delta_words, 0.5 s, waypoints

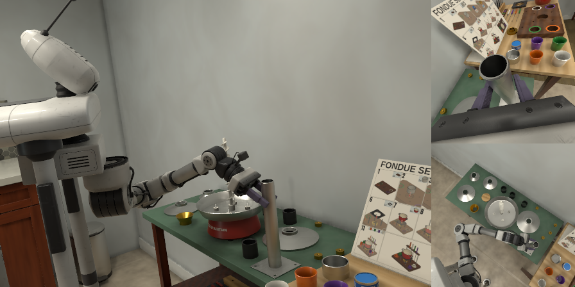R 113 432 1256, 69 57 -45, -55 1 -83, 45. Base. Camera 652, -2 19 98, 99 11 0

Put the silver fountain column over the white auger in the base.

R right 1 near 1 tipaway 0 close 19 B500500500
